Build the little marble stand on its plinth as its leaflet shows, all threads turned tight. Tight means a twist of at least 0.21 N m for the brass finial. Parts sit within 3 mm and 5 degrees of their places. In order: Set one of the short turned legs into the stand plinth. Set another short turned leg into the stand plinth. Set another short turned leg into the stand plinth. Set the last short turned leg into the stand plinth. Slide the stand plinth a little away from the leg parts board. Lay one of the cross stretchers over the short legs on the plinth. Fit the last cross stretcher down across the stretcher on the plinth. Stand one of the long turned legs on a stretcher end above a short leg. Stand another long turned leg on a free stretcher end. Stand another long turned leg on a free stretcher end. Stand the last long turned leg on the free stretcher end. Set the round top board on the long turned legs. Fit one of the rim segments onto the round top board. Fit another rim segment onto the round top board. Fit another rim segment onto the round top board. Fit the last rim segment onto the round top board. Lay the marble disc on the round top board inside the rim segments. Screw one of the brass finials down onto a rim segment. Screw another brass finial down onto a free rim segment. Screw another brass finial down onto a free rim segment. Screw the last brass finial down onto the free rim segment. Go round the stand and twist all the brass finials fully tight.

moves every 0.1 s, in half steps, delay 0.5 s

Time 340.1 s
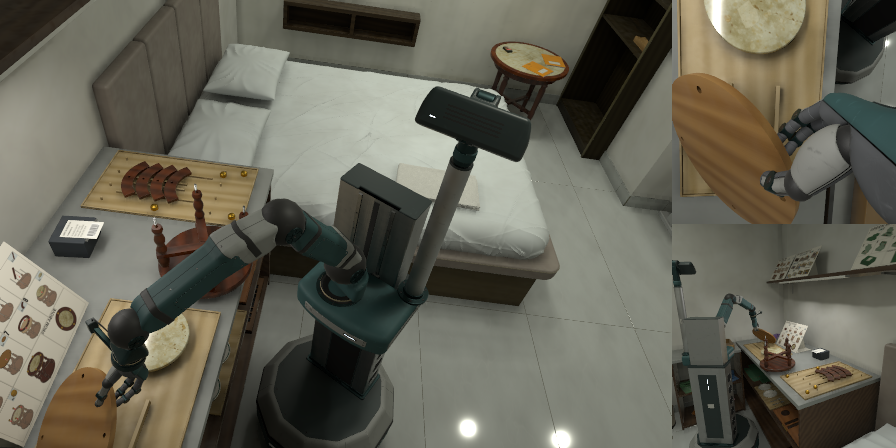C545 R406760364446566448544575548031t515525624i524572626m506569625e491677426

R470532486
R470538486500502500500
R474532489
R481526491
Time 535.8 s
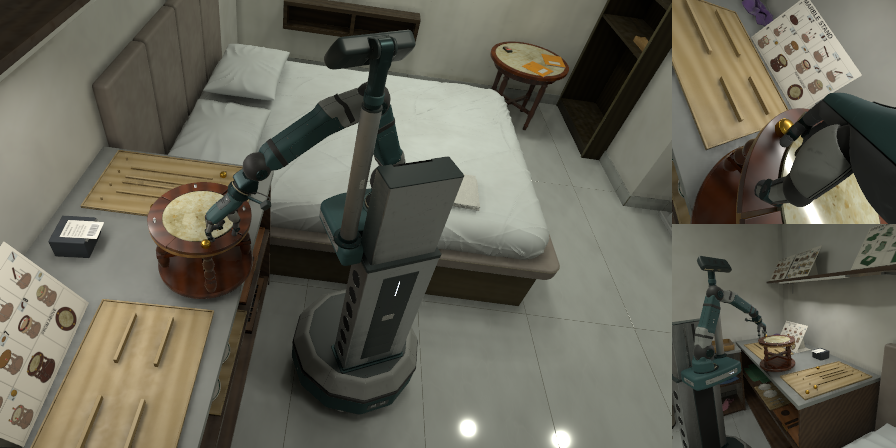C545 R447752482501600501411501455031t515514624i515577625m506543574e543664534

R490500485500498500500i500512501
R488500484i500514501
R500500500500500500500i500516500
Ri499517500
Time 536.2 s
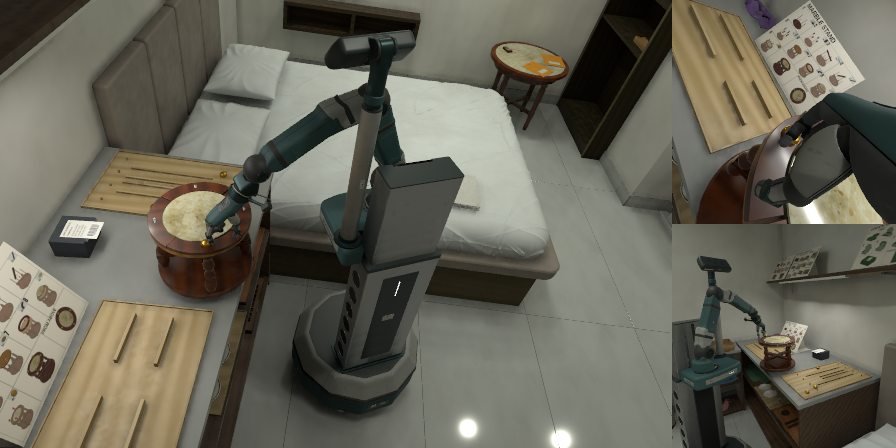C545 R448752479502600501412502453030t515514624i515575625m506543574e542664533

Ri498514499
Ri498511500
Ri497509500
hold
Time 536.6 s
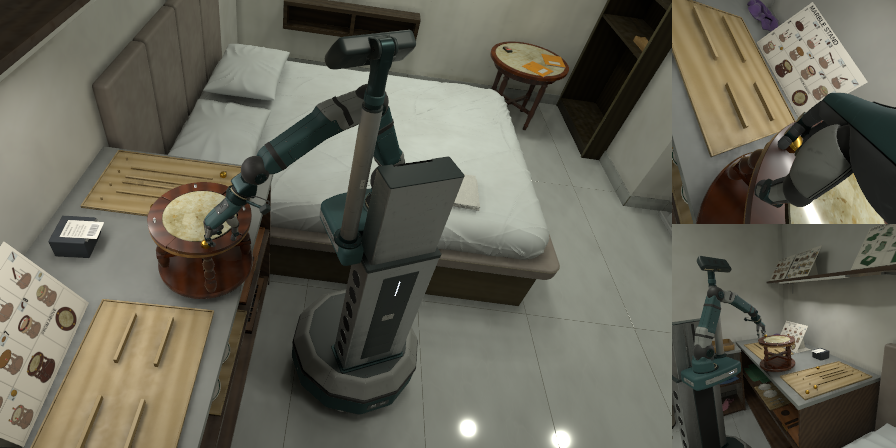C545 R447752476502600501412502452030t515514624i517575625m506543574e541665533

Ri497508499
R496500501500500500500i496508499
R497500496i496507499
R495500497i496507499
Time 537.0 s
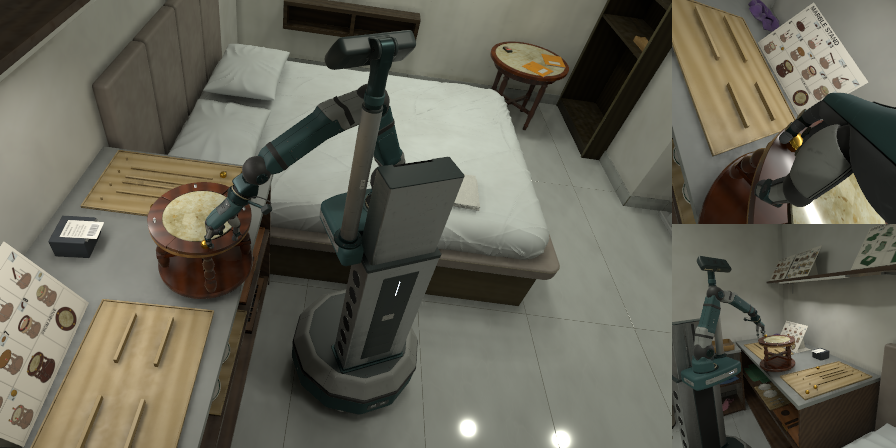C545 R448752477502600501412502452033t515514624i517582626m506543574e542665533

R490500497i497506499
R486500498i498504499
R482500498
R482500500
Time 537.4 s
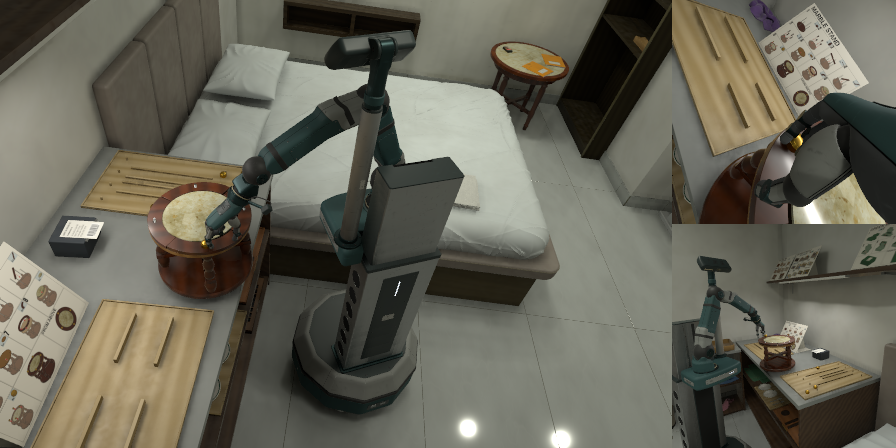C545 R448752477502600501412502452033t515514624i515582626m506543574e542665533

R480500503
R482500502i499506500
R482500504
R481500509i498507500
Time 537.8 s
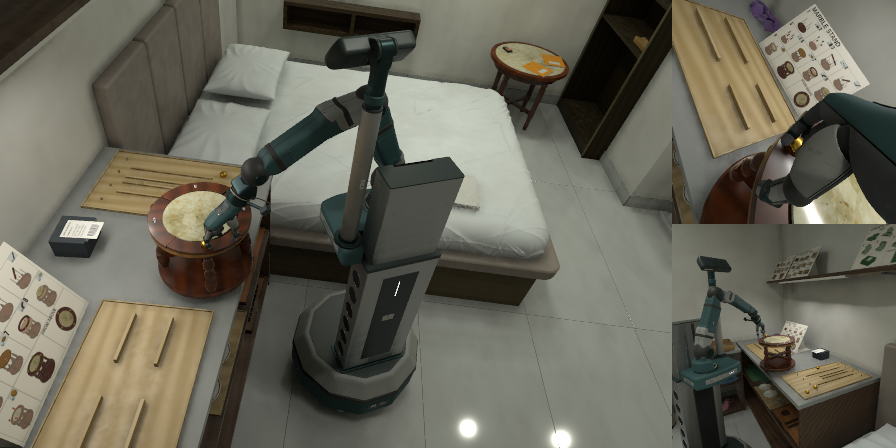C545 R446752475502600501412502452032t515514624i514579625m506543574e540665532

R481500511498504500500
R481500511i497507500
R482502515500504500500i497504500
R490500514i499499500
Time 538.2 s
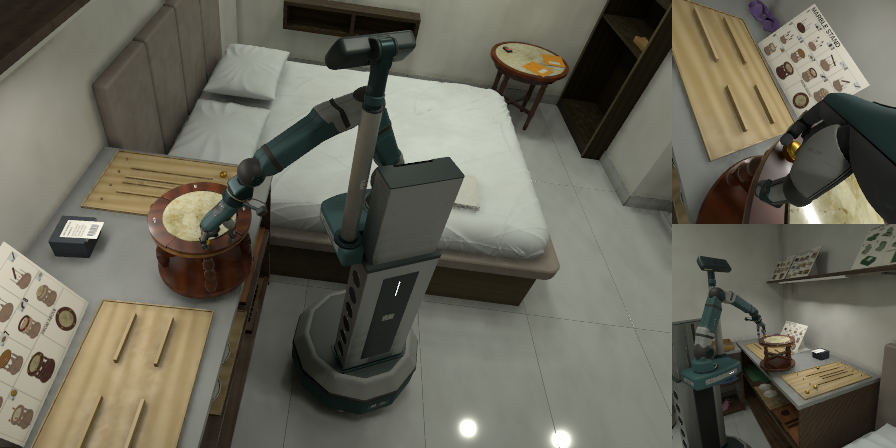C545 R444752475502600501412502452032t515514624i515579625m506543574e539666531

R494500513500502500500i500497501
R494500513500504500500i501495501
R496500515i501494501
R498498514i502493500
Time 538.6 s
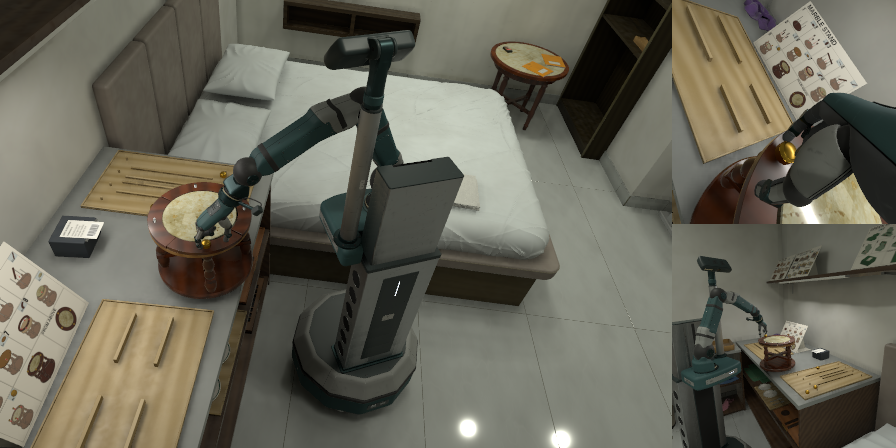C545 R441752476502600501412502453036t515514624i513587625m506543574e537667531

R502498514500502500500i501493500
R504500514i501492499
R508500513500502500500i501492499
R510500511i502492499
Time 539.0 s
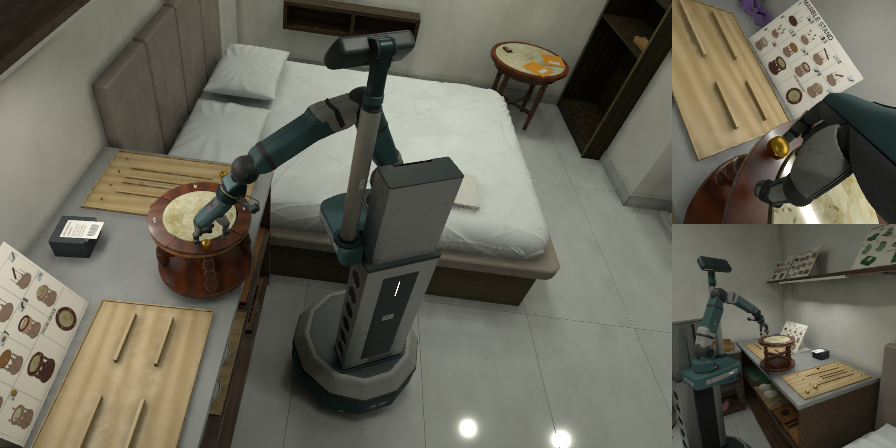C545 R440752479502600501411502455035t515514624i514585626m506543574e537667532

R511500509i502492499
R511498507i502491500
R513498504
R514500502
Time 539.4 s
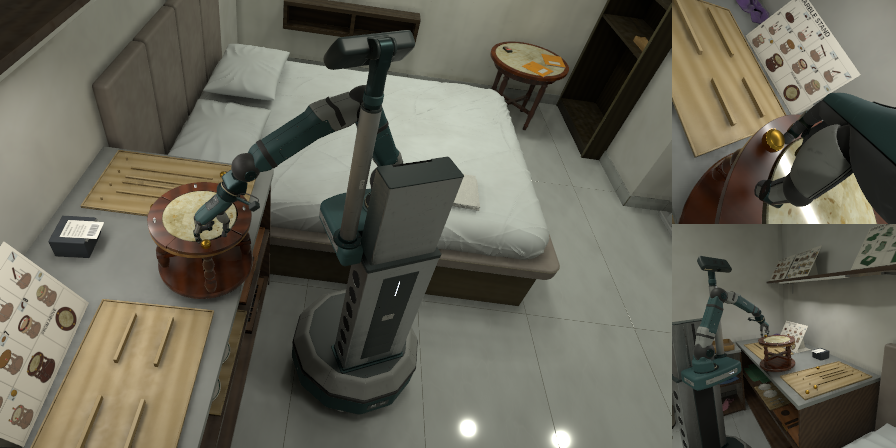C545 R440752481502600501410502456034t515514624i514583625m506543574e538666533

R514500500i501498500
R514500498i501501500
R514500496500498500500i500503500
R511500494i500504500
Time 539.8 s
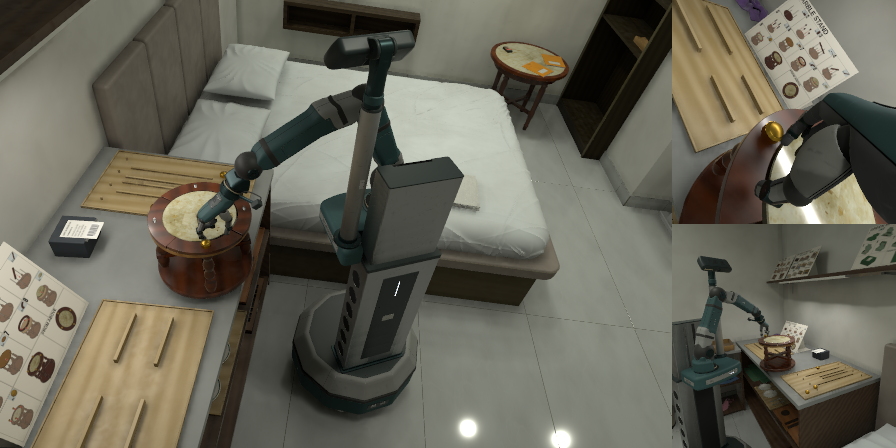C545 R442752483502600501410502457030t515514624i515576625m506543574e539665534

R511500494500498500500i500505500
R511500490500498500500i500505500
R509500489i500505500
R506500487500498500500i500505501
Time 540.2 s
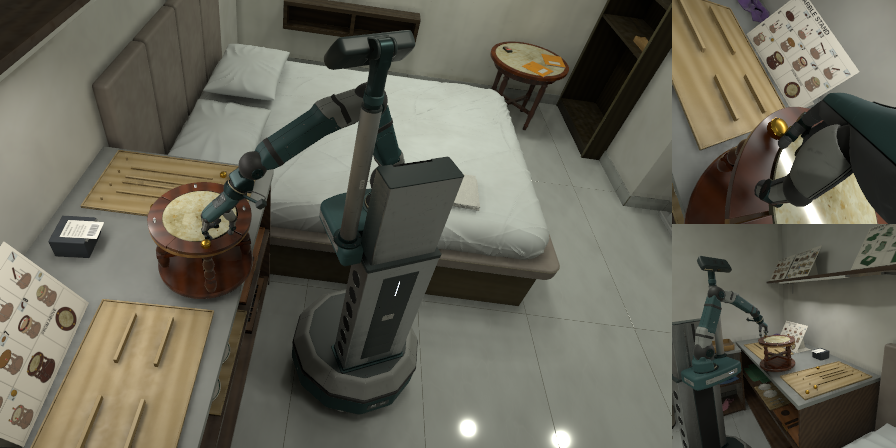C545 R445752483502600501410502456029t515514624i516574625m506543574e541664534

R504500487500496500500i500506501
R504500485
R502500484500496500500i500507500
R498500484i500507500
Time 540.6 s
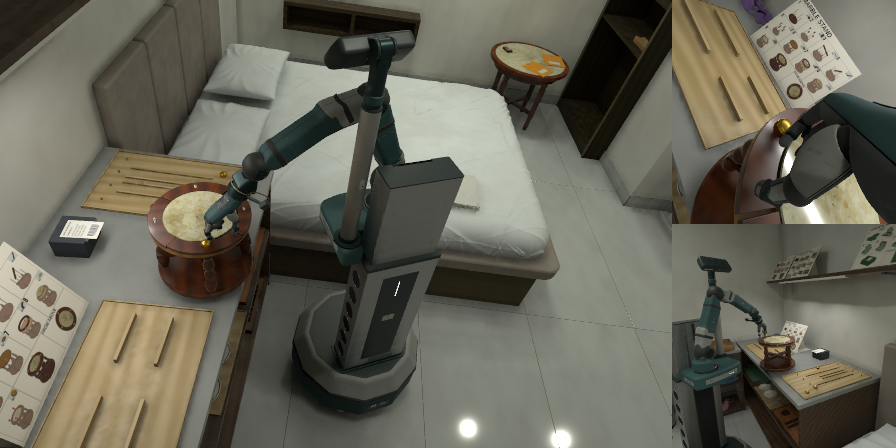C545 R447752482502600501411502455030t515514624i515576625m506543574e542664534

R494500487
R492500487i499509500
R490500487500498500500i499510500
R488500487i499512500
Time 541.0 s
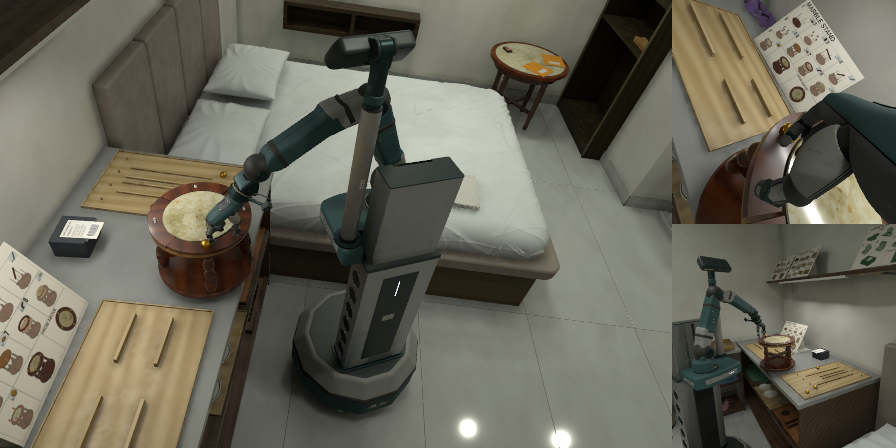C545 R448752479502600501412502453030t515514624i516576625m506543574e542664534

R500500500500500500500i500515501
Ri500517501
Ri499516500
Ri498513499
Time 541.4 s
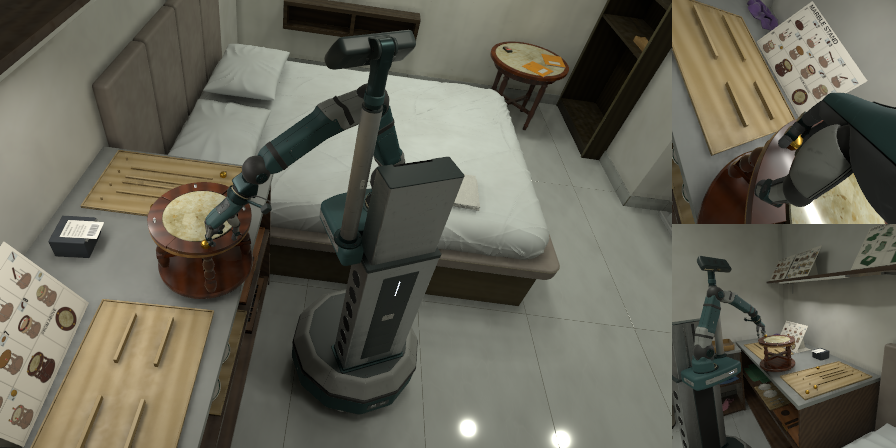C545 R447752478502600501412502453029t515514624i515573625m506543574e541665533

hold
Ri497511499
R496496501
R500490500498500502500
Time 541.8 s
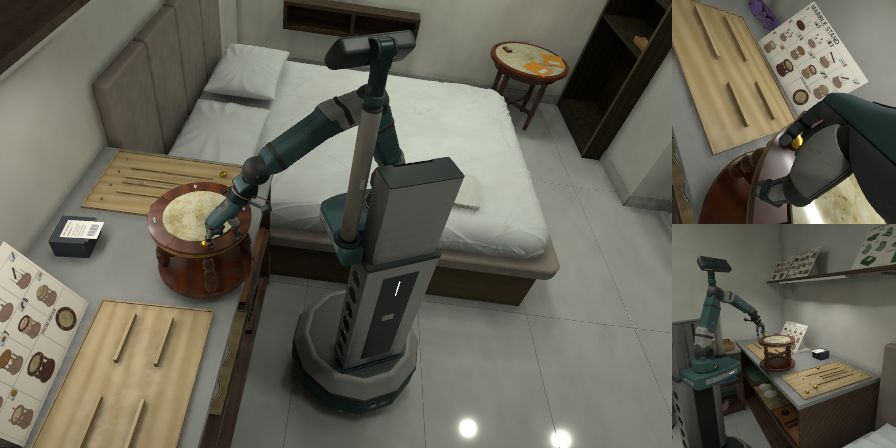C545 R448752478502600501412502452032t515514624i517579626m506543574e542665533

R504478501t500504500i499500500
R505458507i500496500
R501448524500504500500i500490500
R498462561500512500500t500504500i501497500
R495484596500518500500t500499500i500499500
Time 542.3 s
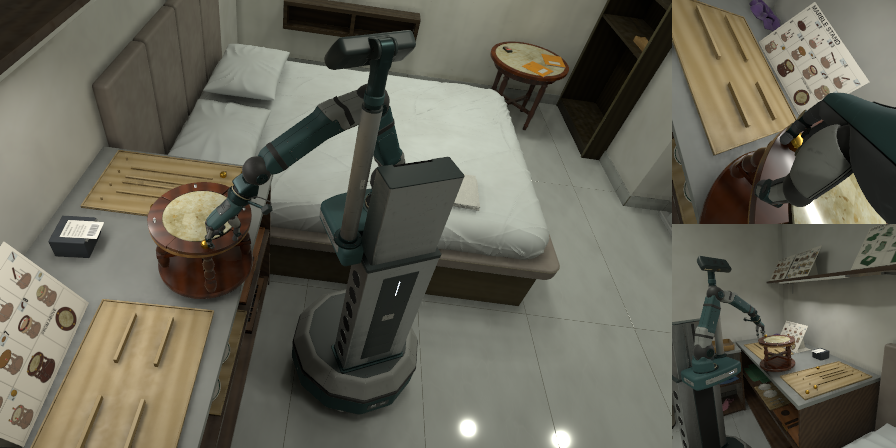C545 R448752477502600501412502452034t515514624i515584625m506543574e542664533

R495496614500522500500t500501500i500497500
R494500616500522500500t500499500i500499500
R492502616502524500500t500503500i500497500
R492504618502524500500t499500500i500499500
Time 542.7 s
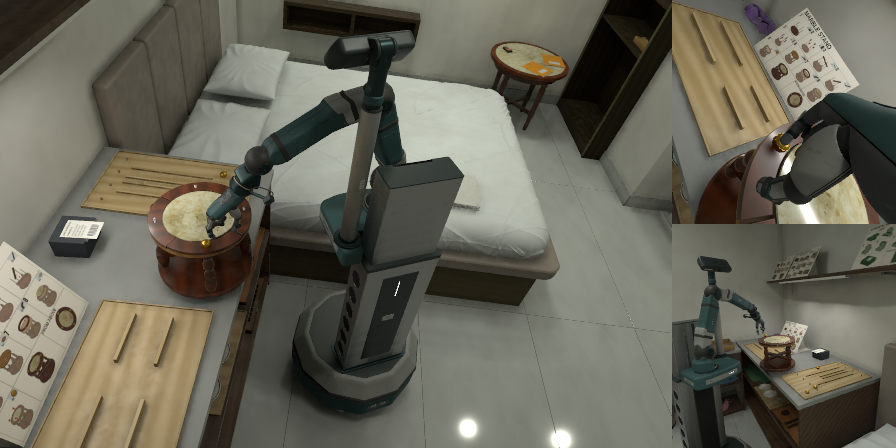C545 R449743483501600500411501455027t515518624i515578625m506543574e547662537

R492504620502526500500t500503500i500496500
R492504622500526500500t500499500i500499500
R492504622502526500500
R492508622502526500500
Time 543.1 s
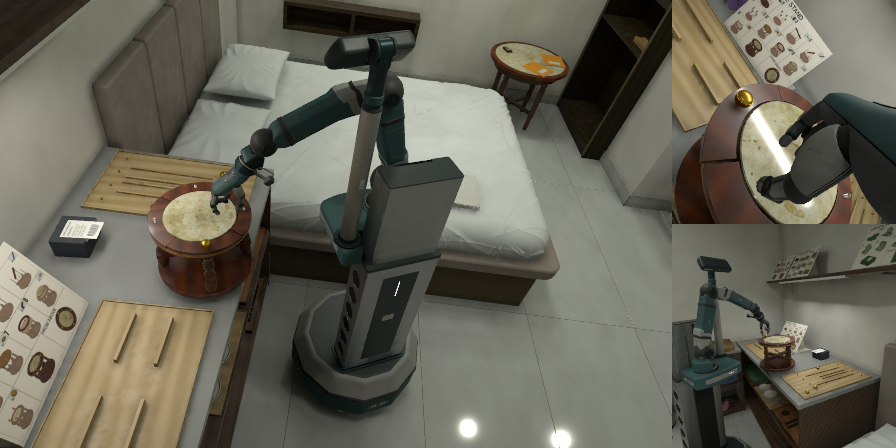C545 R448743505501600500405501470027t515519624i515577625m506543574e553660543

R494516620502526500500
R494526618502526502500
R494536616502524502500
R493544614502524500500
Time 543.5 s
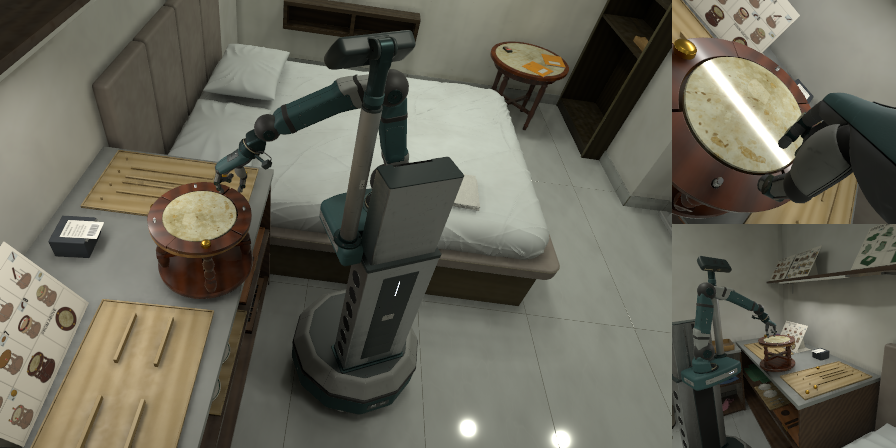C545 R446744531501600500400501490025t515519624i515575625m506543574e556660546

R495552610500524500500
R496558605500522500500
R496564603502520502500
R496568602502520502500
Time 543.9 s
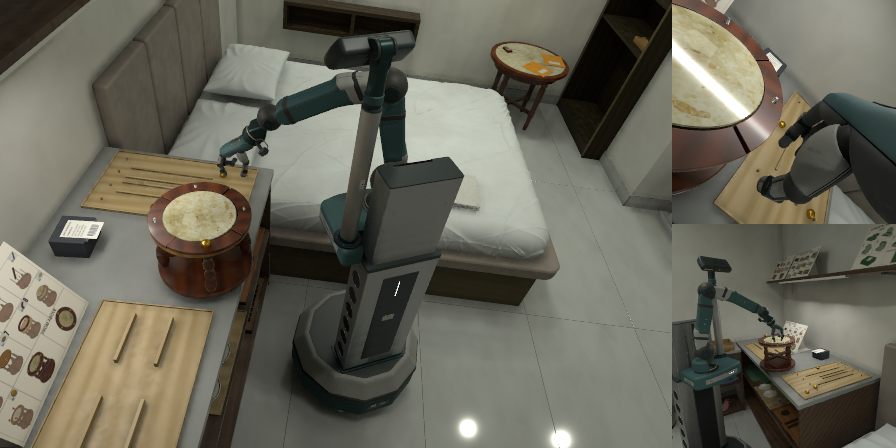C545 R445749551501600500400501506026t515519624i515575625m506543574e554660549

R497570599502520500500
R497568597502518500500
R497568597502518502500
R497568597500518502500
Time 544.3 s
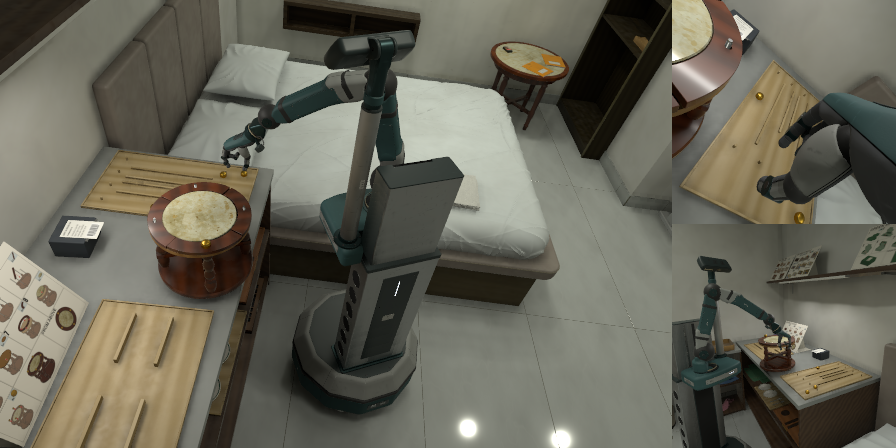C545 R443762574501600500403501524026t515519624i515575625m506543574e546662553

R497570597500518502500
R497570597502516502500
R497568597502516500500
R496564591500516500500
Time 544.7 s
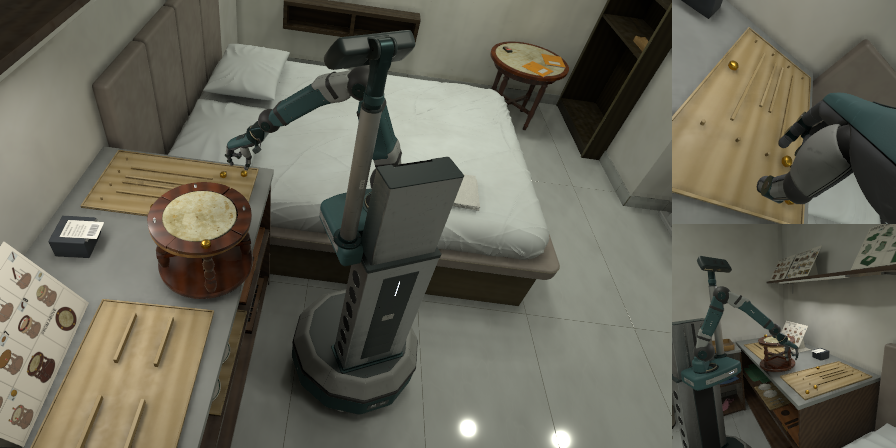C545 R442774591501600500406501535026t515519624i515575625m506543574e535667561

R499556579500514502500
R501546564502510502500
R500530546502506502500
R500518528
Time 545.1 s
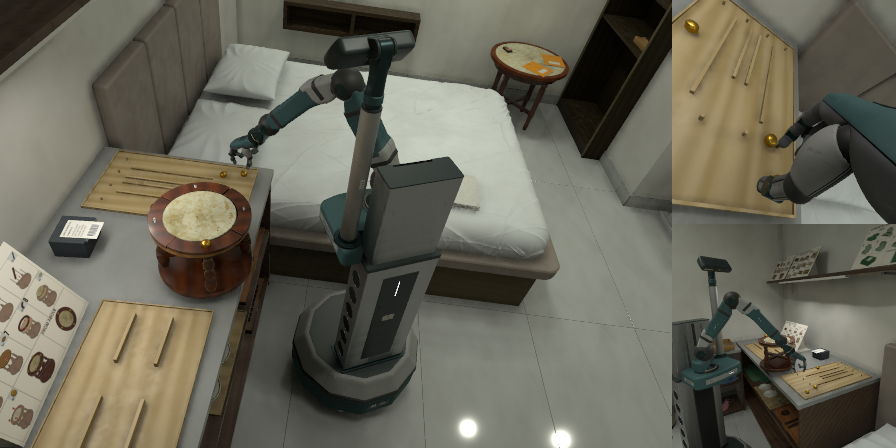C545 R441788610501600500411501546026t515519624i515575625m506543574e525675571

R502508512
hold
R502500502500500500500
R500500502
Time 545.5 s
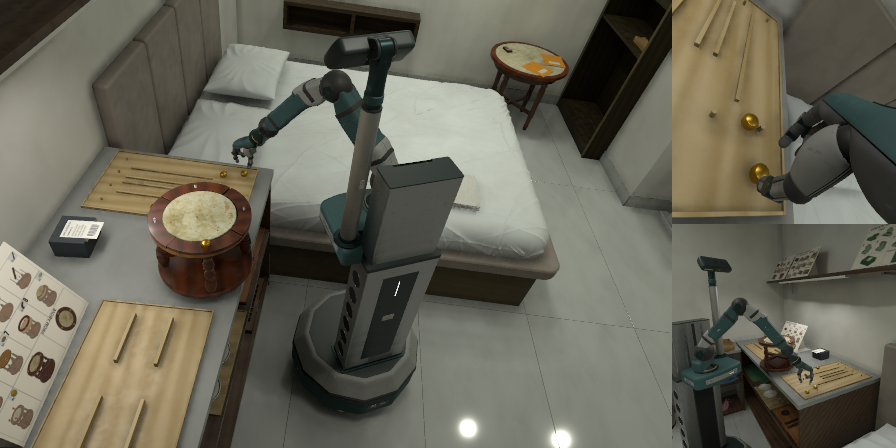C545 R440797623500600500415500553026t515519624i515575625m506543574e519682579

hold
R500502500
R500508500
R500518500
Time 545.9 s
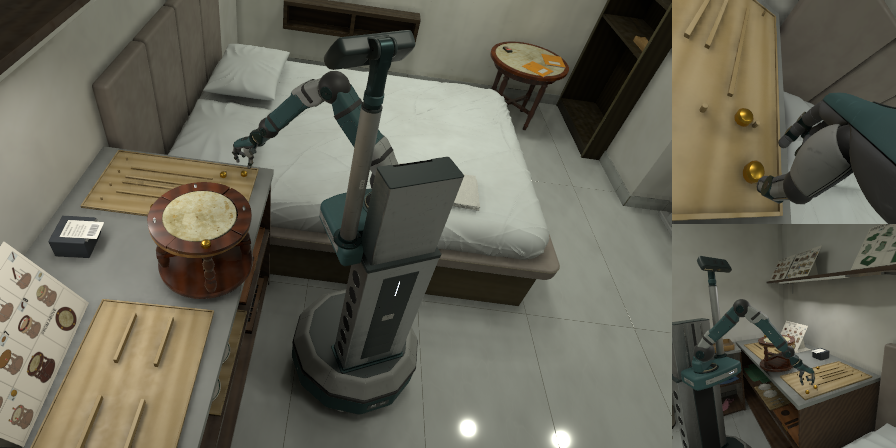C545 R441799625500600500415500553026t515519624i515575625m506543574e519683580

R500532500
R500542500
R500542500
R500536500
R500528500
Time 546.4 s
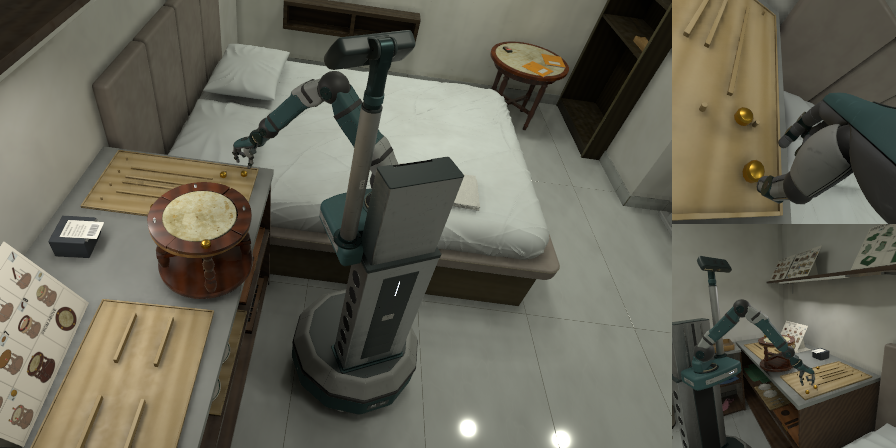C545 R440800625500600500415500553026t515519624i515575625m506543574e518684580

R500518500
R500510500
hold
hold
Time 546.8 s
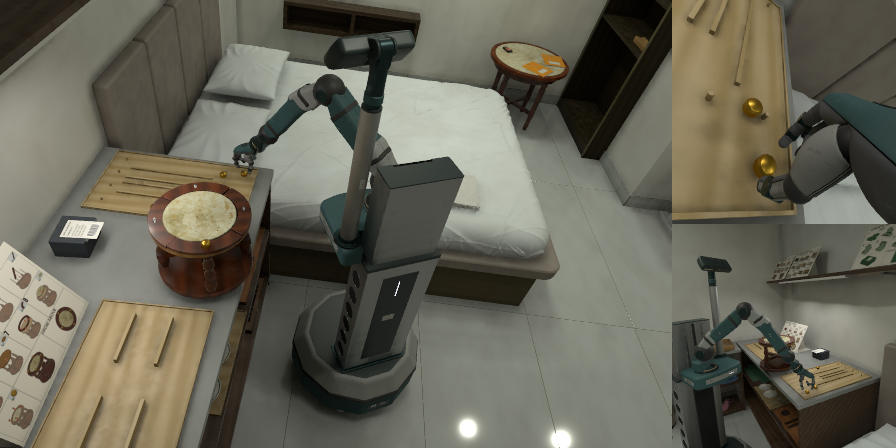C545 R440808625500600500415500553026t515519624i515575625m506543574e514688583

Rt500502500i500498500
Rt500505500i500495500
hold
Rt500505500i500495500
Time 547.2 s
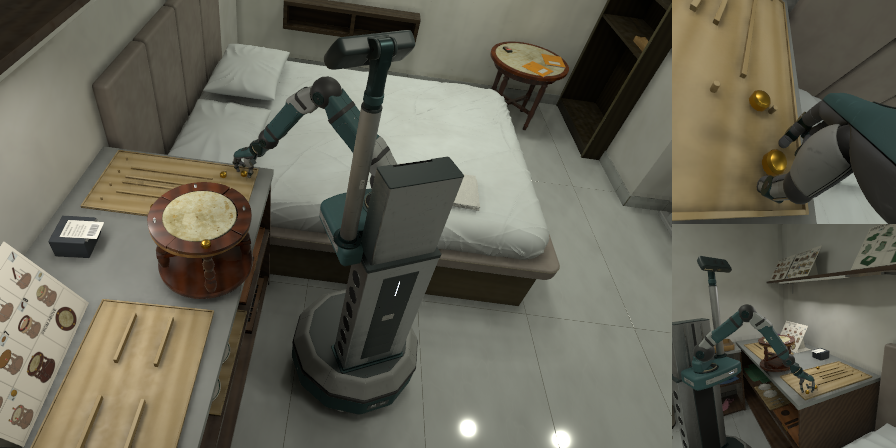C545 R440811625500600500415500553026t515519624i515575625m506543574e513690583

Rt500504500i500495500
Rt500504500i500495500
Rt500504500i500495500
Rt500505500i500495500
Rt500501499i500498499
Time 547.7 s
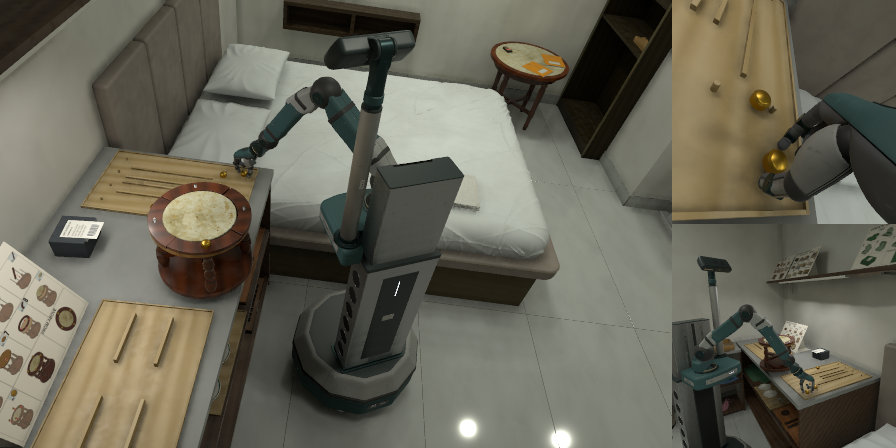C545 R440811625500600500415500553019t515523624i515570625m506543574e513690583

Rt500506498i500494498m500500499
Rt500511497i501489497m500500497
Rt501514497i502488497
Ri502488497m500500497
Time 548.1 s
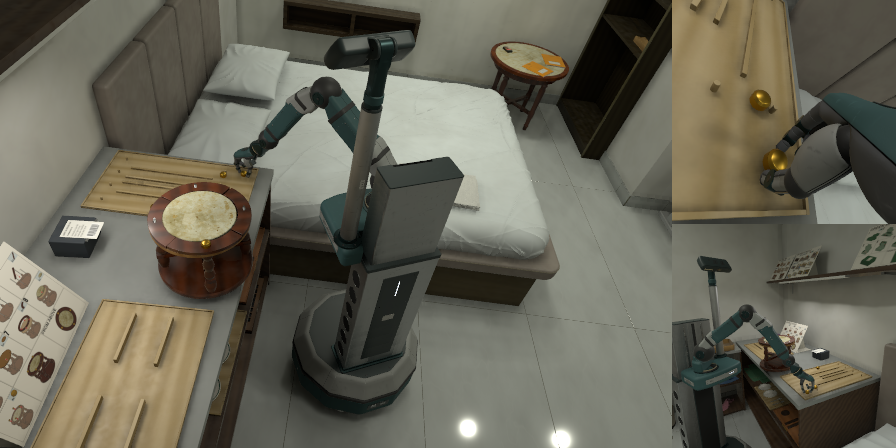C545 R440811625500600500415500553014t515526625i515566626m506543574e513690583

Ri502487496m500500497
Rm500500497
Rm500500497
hold
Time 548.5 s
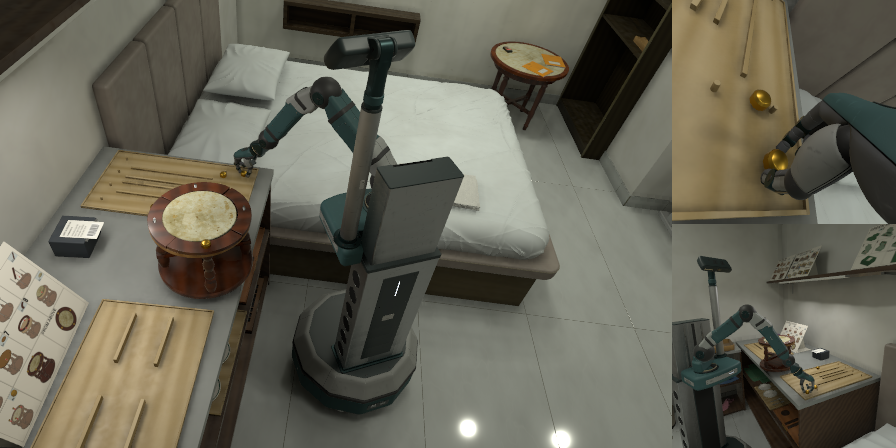C545 R440811625500600500415500553012t515527624i515565625m506544572e513690583

Rm500500497
R502492500
R502480500
R499460496m500500497
R496440488500498500500
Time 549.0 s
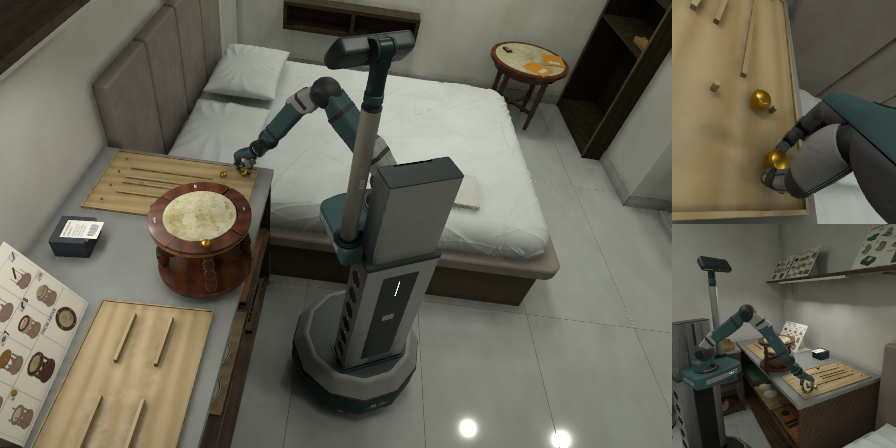C545 R440811625500600500415500553012t515527624i515565625m507544568e513690583

R487428467500494500500
R478428438500488500500m500501499
R471432417500484500500
R467436408500482500500
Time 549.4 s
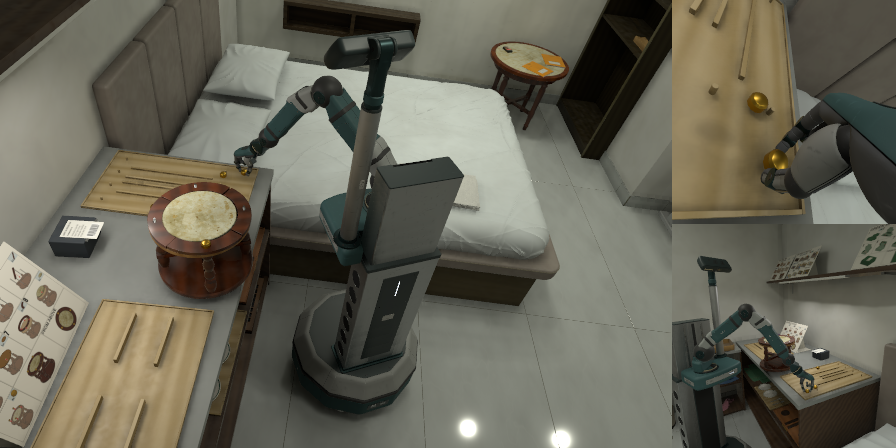C545 R440807624500600500415500553012t515527624i515565625m507544565e515687582

R465440406500480500500
R465442404500480498500
R464440402500480498500
R464440402498482500500
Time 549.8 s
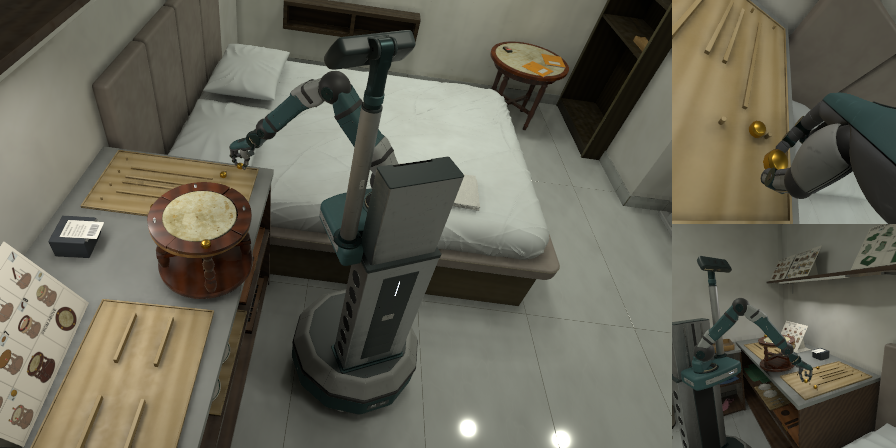C545 R436793613500600500411500547012t515527624i515565625m507544563e520679574

R464440402498482500500
R464440402500480500500
R464440402500480500500
R464440402500482500500
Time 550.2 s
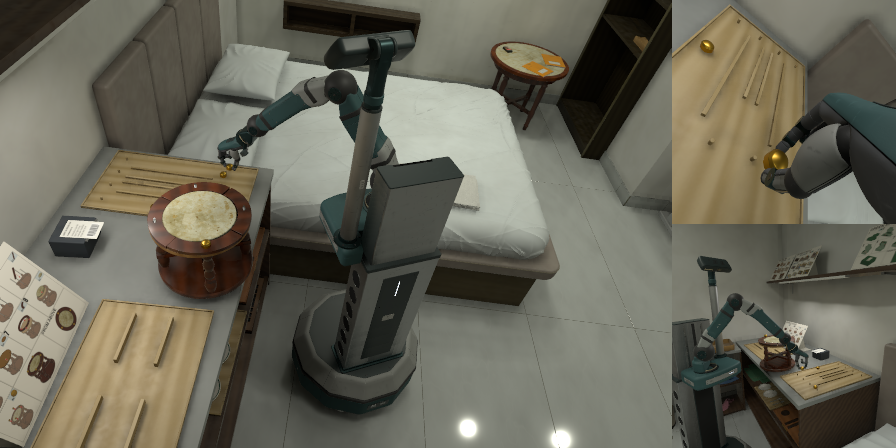C545 R430781594500600500406500533012t515527624i515564625m507545563e524674564

R466440402498482500500
R466442402500482500500
R466440402500482500500
R466440402500482500500
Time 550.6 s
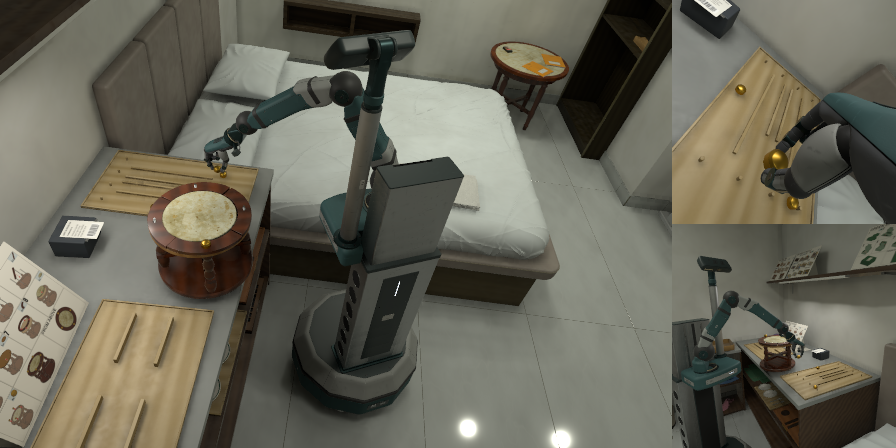C545 R423768575500600500402500520012t515527624i515564625m507545563e526671557

R466442400500482500500
R466446400498484500500
R464452398498484500500
R464458396500482500500
